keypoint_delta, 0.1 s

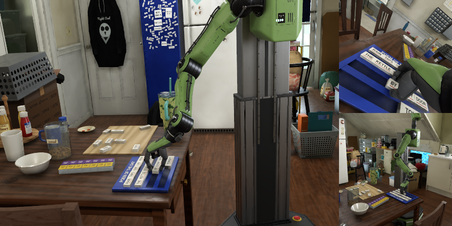R -97 622 1350, -7 100 1, -98 -7 18, 22, tips 15 29 124, 24 66 126, 6 66 126, -10 43 56. Base. Camera 653, -2 28 96, 100 7 0

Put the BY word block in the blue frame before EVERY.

R500501500505500500496499502t500497500i500501499m500501499r500500500 B500500500
